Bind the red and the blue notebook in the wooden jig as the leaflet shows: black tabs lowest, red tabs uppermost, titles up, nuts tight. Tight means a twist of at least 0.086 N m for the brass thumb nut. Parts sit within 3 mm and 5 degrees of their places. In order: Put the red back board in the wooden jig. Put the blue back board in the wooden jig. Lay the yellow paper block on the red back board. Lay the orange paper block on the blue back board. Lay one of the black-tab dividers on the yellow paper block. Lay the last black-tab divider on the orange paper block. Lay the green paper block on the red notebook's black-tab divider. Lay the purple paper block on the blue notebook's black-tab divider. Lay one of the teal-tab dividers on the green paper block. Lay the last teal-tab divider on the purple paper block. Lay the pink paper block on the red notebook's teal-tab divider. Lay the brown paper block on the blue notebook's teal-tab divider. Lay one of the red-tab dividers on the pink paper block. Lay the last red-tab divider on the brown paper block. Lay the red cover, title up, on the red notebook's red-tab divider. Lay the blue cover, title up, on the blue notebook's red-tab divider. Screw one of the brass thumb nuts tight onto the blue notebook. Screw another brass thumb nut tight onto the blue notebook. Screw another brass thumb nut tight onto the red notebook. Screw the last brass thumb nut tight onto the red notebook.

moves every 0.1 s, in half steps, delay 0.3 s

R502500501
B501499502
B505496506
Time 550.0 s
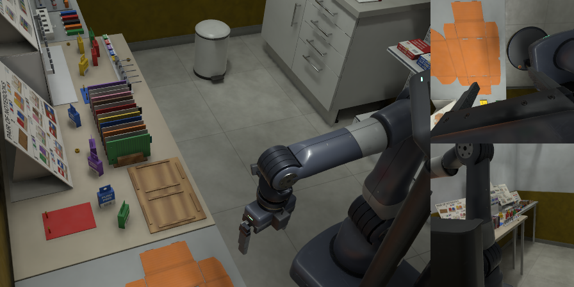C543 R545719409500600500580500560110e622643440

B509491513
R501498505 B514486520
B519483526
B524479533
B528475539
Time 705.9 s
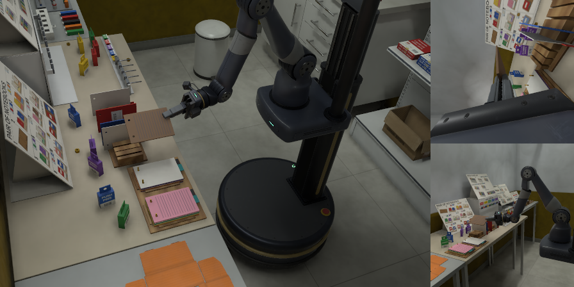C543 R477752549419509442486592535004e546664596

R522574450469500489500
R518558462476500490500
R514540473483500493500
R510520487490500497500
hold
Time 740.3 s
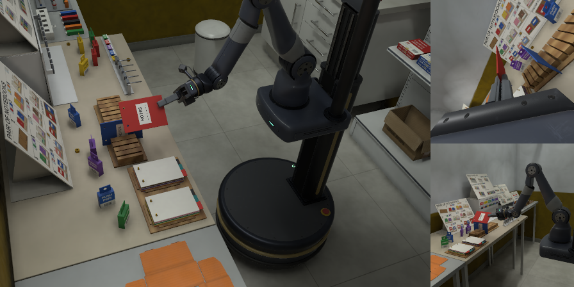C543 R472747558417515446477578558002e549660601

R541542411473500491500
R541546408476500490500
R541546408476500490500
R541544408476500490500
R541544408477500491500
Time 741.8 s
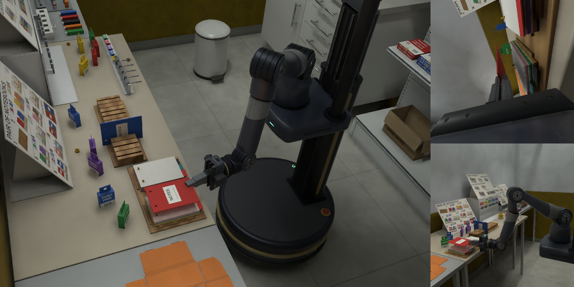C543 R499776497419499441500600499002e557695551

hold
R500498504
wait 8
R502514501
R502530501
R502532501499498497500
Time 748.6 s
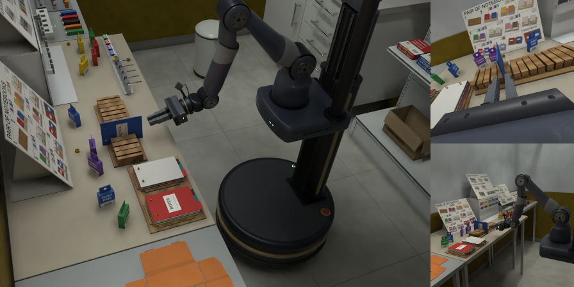C543 R461775572410525463462500593014e530677599

R466498487
R469500489
R476500490
R487498495
hold
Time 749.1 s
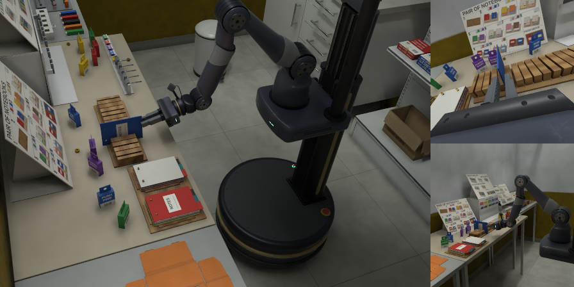C543 R453775568410525463462500593014e529679598

hold
R501498503500500500486
hold
hold
hold
hold
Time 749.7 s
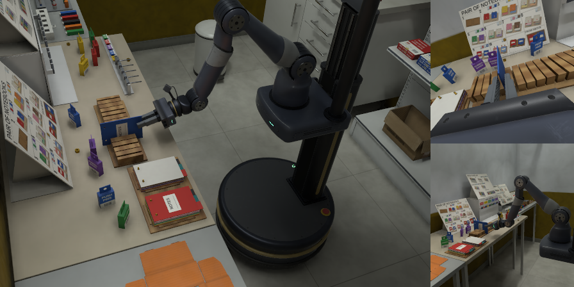C543 R451775567410525463462500593010e529680598

hold
R515482506
R531466511
R537456515
R539454513
R536446510492500498500
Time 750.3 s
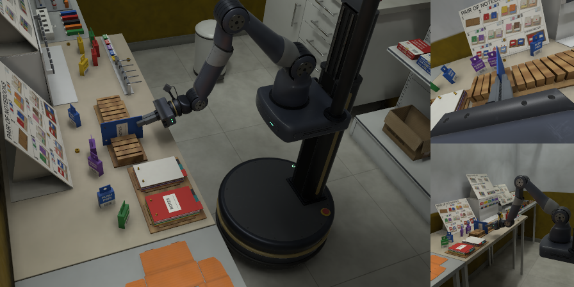C543 R453772568410525464462500593002e531676599

R535442504486500496500
R527458497477500491500
R519480488468500488500
R515492483464500486500
R516492481464500486500
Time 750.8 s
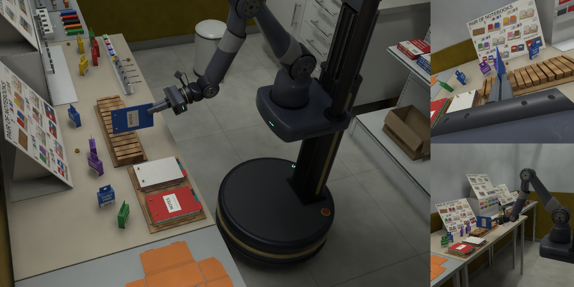C543 R461760570411525463463505593002e540666602

R517492482464500486500
R516494484463500488500
R515494483463498488500
R515492483464498486500
R517492482464500486500
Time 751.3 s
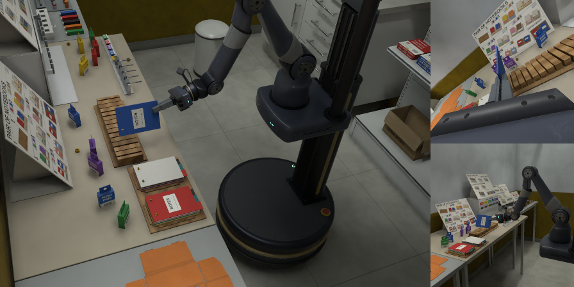C543 R466757566414523454466542584002e543664603

R517492482464500486500
R517496480464500486500
R518500478463500488500
R519508472463500488500
R520516466464500486500
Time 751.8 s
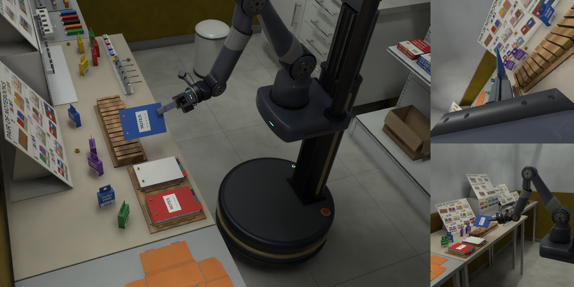C543 R471755561417518447474572565002e543665601

R524526456464500486500
R527536451464500486500
R527546442463500488500
R529552438463500488500
R528552440466500487500
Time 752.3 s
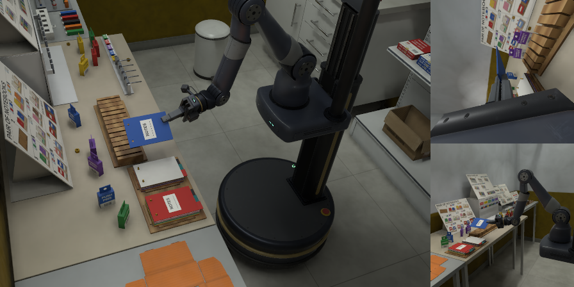C543 R476759552419511443484590540002e539670594

R525546445468500488500
R522538455474498489500
R516526470482498494500
R508512486490500497500
R504502498
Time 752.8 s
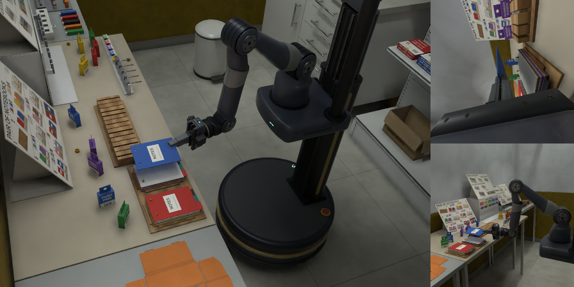C543 R483774535420501440497600505002e536690573

hold
hold
hold
hold
hold
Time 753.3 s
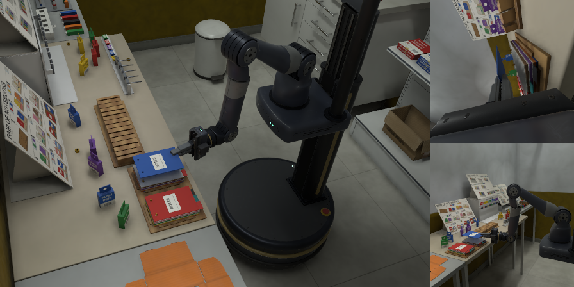C543 R485776532420499440500600499002e536692570

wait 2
R501514503
R499530502
R499532502501498498500
R500524500501498494500
R499510502503500490500
R499500502505500487500
R501496503506500485500
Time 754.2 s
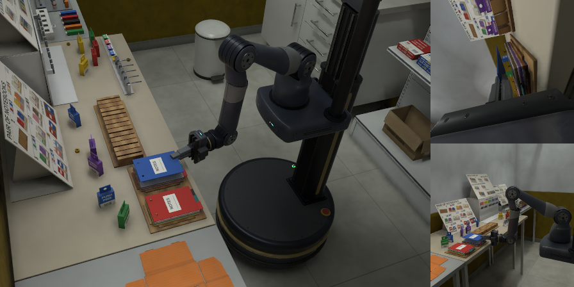C543 R485782531420500440500600500002e534697569

R502496504504500489500
R501496503501500494500
hold
hold
hold
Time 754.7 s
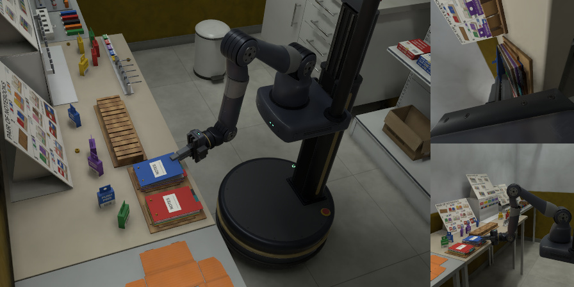C543 R485783531421512440512599504002e536691571

hold
R502498501500500500512
hold
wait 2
R509498505
R523498512
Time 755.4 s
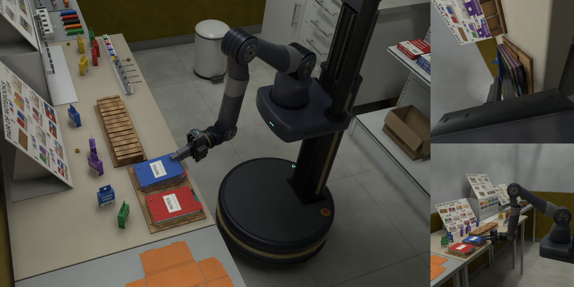C543 R485783531421512440512599504012e536691571

R535496516
R539492516
R538478518500500500512
R531456518
R523458537509504501500
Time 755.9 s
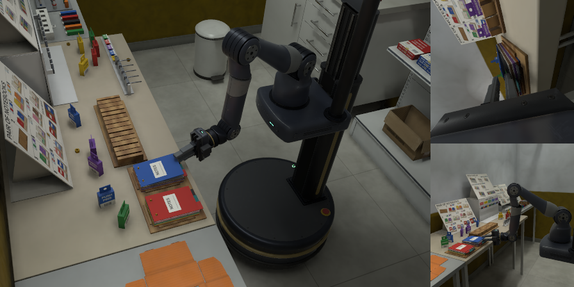C543 R490782534421512440512599504014e538690570

R516488567522506502500
R507510590532506500500
R497516596539508500500
R491516594545506499500
R489516589547504495500
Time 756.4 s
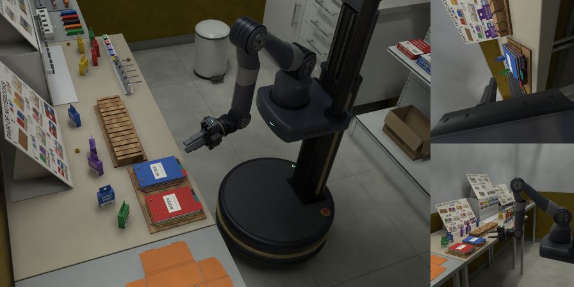C543 R496777545419519444512598515026e540681577

R490516587546504493500
R491514585546502493500
R493514586546500490500
R496514589545498487500
R501512589543496486500
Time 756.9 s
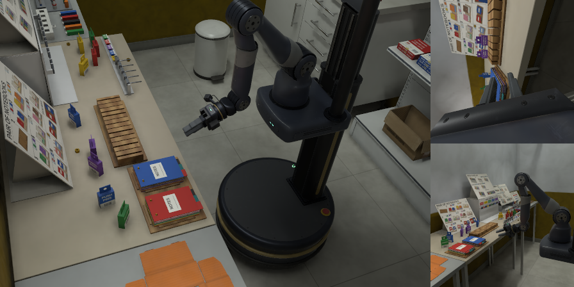C543 R494781569418541460516583553026e539671593

R504510591542494483500
R508510593542492481500
R514508594540492480500
R519506597539490477500
R524504598538488476500
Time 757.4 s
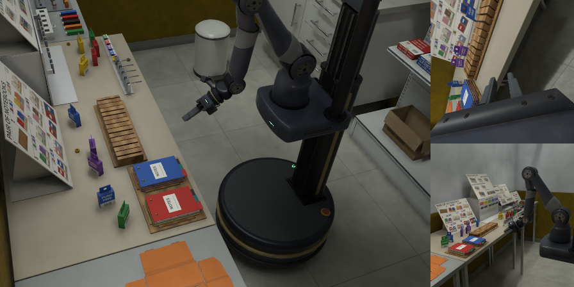C543 R493785593426564479522552583026e544662609

R528502598534488474500
R535498595529488471500
R537494591525488470500
R536494584521488473500
R538492581518488473500
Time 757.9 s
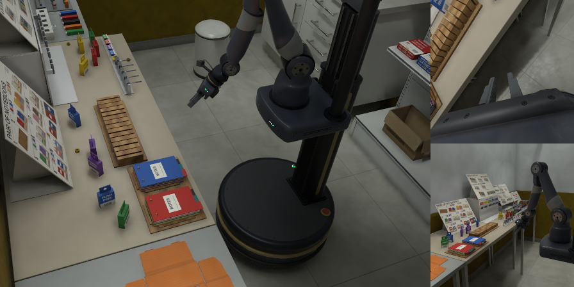C543 R498786617442581496519519596026e551656621

R545488585515488471500
R549484590508488470500
R553482587506488471500
R555482584503490472500
R555480579500492472500
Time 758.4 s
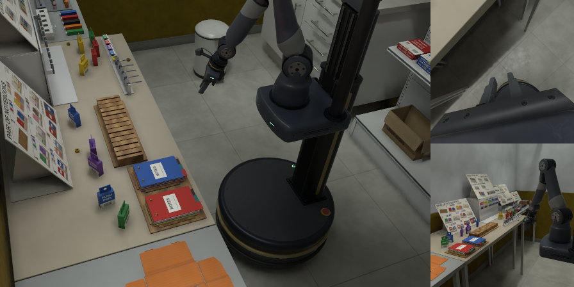C543 R509784640465593507509496599026e561651630

R555480579498494476500
R555482576494496478500
R552484573492498482500
R540488558494500487500
R527492541496500491500
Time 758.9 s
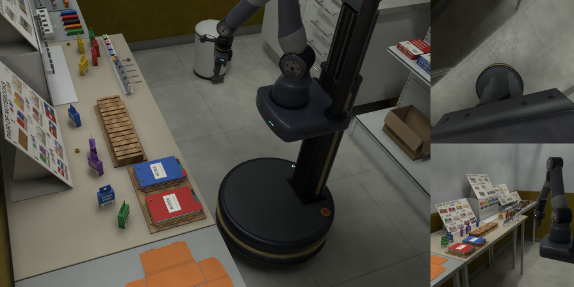C543 R525779664490599505498495600026e570649640

R513496522
R503498506
hold
hold
hold
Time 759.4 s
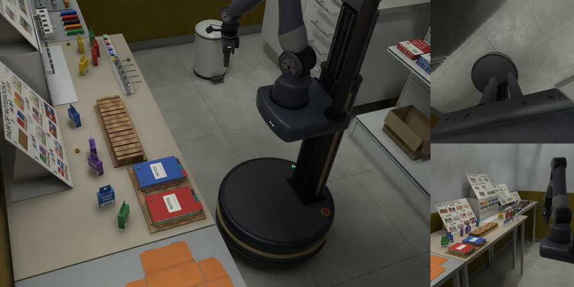C543 R533776676500600500497500600026e572649644

hold
hold
R498502499
hold
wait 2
B502499500
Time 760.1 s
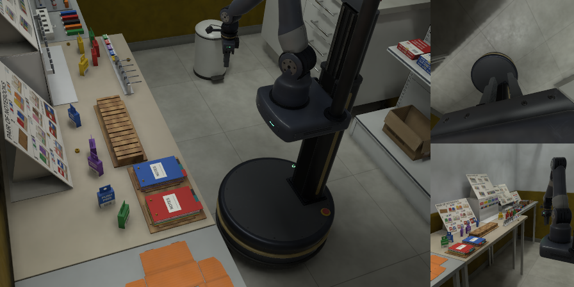C543 R533777676500600500497500600026e572649644

B509495500
B518490500
B528484500
B536480501
B543476501
B549473501
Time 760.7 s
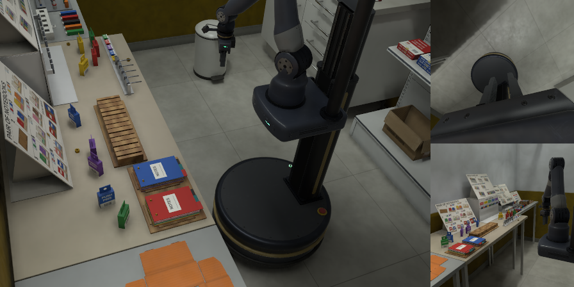C543 R527776676499600500497500600026e568649645

R497500501 B554470500
B557468500
B558467501
B559467501
B557468501
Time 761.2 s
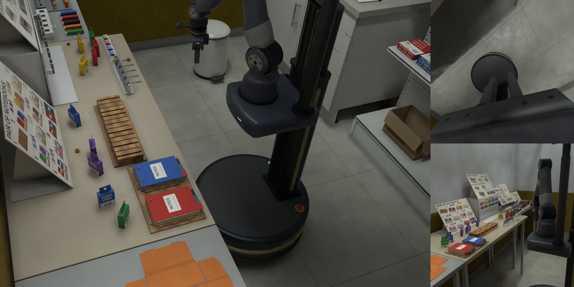C543 R498776680500600500497500600026e540649648

B556469501
B551471501
B546474500
B539478500
B531483500
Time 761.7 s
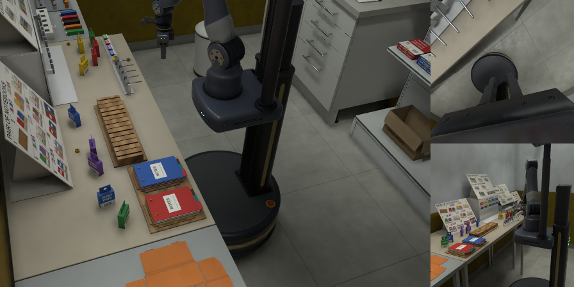C543 R459777685500600500496500600026e498649654

B524487501
B514492501
hold
hold
hold
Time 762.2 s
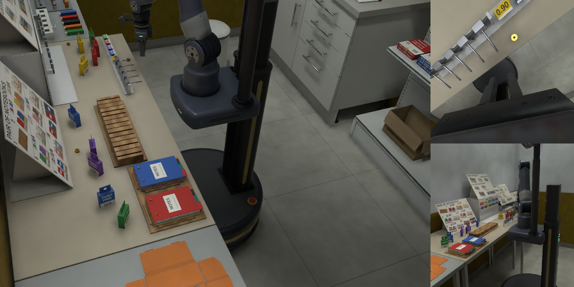C543 R442777687500600500496500600026e482649656

hold
R496500502
R486496512500504500500
R470492527500510500500
R451488543500516500500
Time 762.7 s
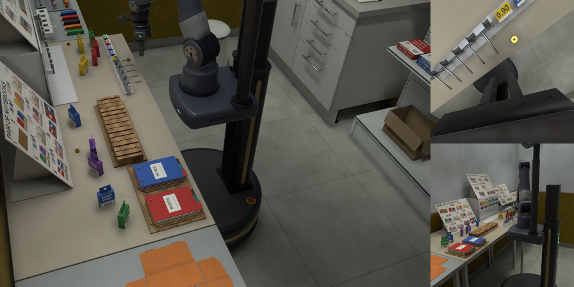C543 R442776687500600500496500600026e481649656

R438488554500520500500
R441504553500518500500
R451522543500514500500
R475534522500508500500
R491536507
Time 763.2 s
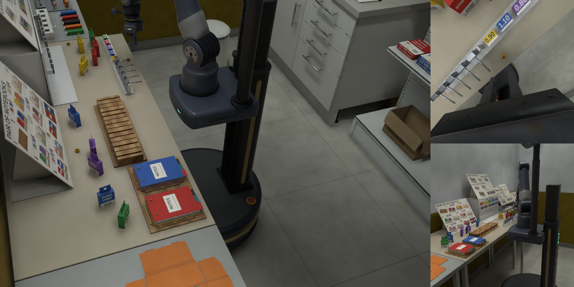C543 R429775698500600500510500599026e473654662

R500522500
hold
hold
hold
hold
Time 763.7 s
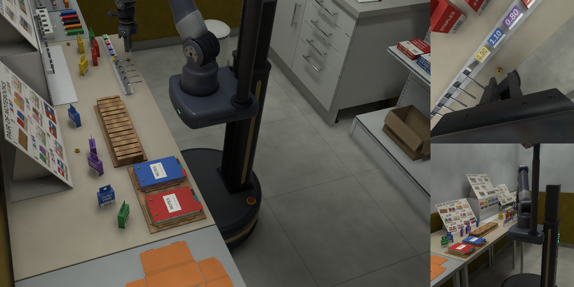C543 R425782701500600499514500599026e468658667

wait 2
R499510497500508500500
R497520494500516500500
R496528491500520500500
R496532491502520501500
R499532495501514498500
R499530497500506500500
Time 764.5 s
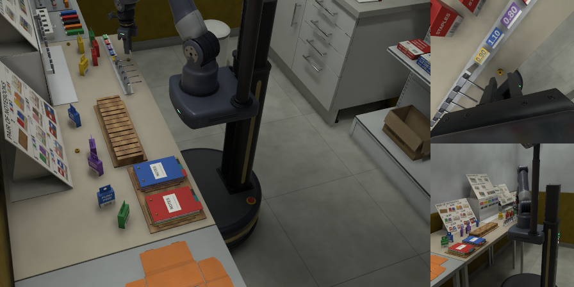C543 R425785700500600500523500597026e465660668

R500528500
R501526498
R500514500
hold
hold
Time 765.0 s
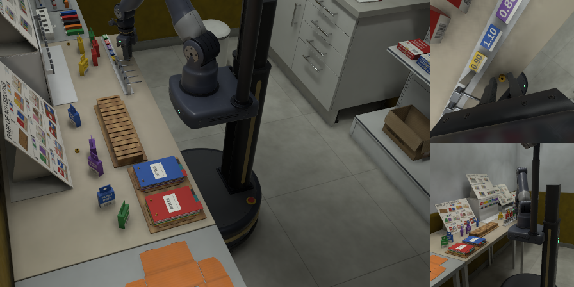C543 R425793699500600500529500596026e462663671

R501500498500500500474
R501500498
hold
hold
hold
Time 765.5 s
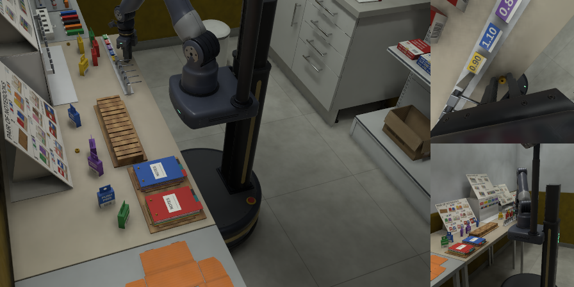C543 R424794699500600500529500596015e460664671

hold
R500474500
R501446498500498500500
R504418493500492500500
R508406486500480500500
R520420470500454500500
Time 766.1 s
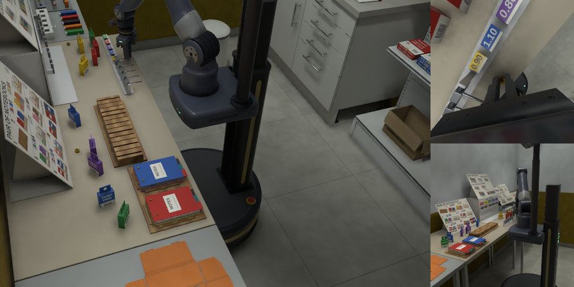C543 R424791699500600500529500596014e461663671

R529444455500430500500
R533466445500418500500
R533476440498416499500
R530482437498418499500
R531482432500418500500
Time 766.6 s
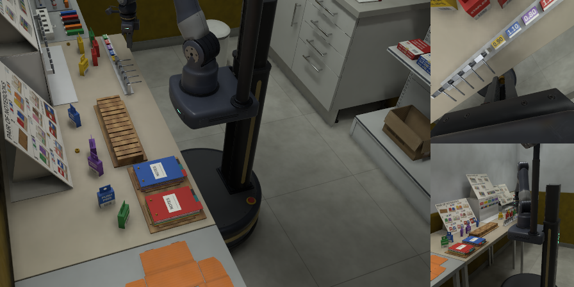C543 R430771690499600501481499598014e478650656

R532484431500418500500
R532486426498418499500
R531488421498416499500
R529490415500416500500
R529490412500416500500
